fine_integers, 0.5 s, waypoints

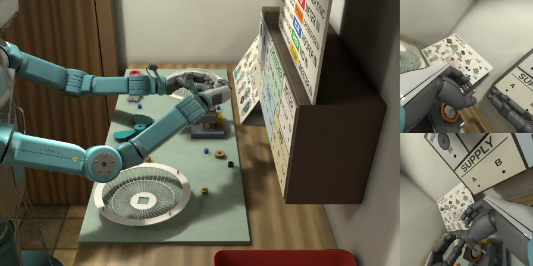R 761 25 1004, 10 98 -15, 99 -12 -9, 24, tips 15 28 124, 24 66 125, 6 66 126. L 755 77 968, 71 -70 -8, -70 -71 2, 23, tips 15 -28 125, 24 -66 126, 7 -66 125. Base. Camera 367 -1223 1671, 23 81 -54, 96 -26 1
76142,2541,100364,-14473,-11877,-11428,2358,1479,2763,12436,2422,6650,12509,627,6591,12550,75544,7702,96846,18454,-7435,16892,2330,1541,-2771,12456,2362,-6616,12558,667,-6585,12524,0,0,0

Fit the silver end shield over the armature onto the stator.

76146,2529,100383,-14473,-11876,-11427,2385,1472,2733,12441,2426,6658,12509,625,6608,12557,72554,10605,97181,18450,-7413,16877,2353,1541,-2733,12462,2358,-6644,12564,662,-6568,12535,11,7,0
